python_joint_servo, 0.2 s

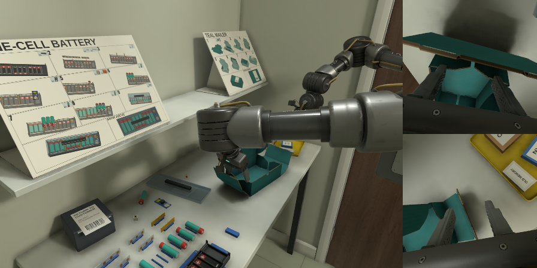R joints 101 20 -121 108 -55 -25 4, 576 -144 138, 46 7 -89, -14 -98 -15, 50. L joints 79 36 -97 88 -56 7 55, 555 178 72, 2 -43 -90, 100 7 -2, 76. Torso joints 772. Base. Camera -9 839 613, 70 -59 -39, -64 -77 0
right.servo_j([1.757, 0.356, -2.109, 1.888, -0.953, -0.440, 0.078])
right.gripper.move(0.050)
left.servo_j([1.372, 0.624, -1.686, 1.528, -0.981, 0.118, 0.968])
left.gripper.move(0.076)
torso.move(0.772)
base.move(0.000, 0.000, 0.000)

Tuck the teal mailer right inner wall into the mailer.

right.servo_j([1.718, 0.370, -2.186, 1.901, -0.888, -0.596, -0.182])
left.servo_j([1.351, 0.611, -1.702, 1.506, -0.973, 0.100, 0.956])
left.gripper.move(0.077)
torso.move(0.771)
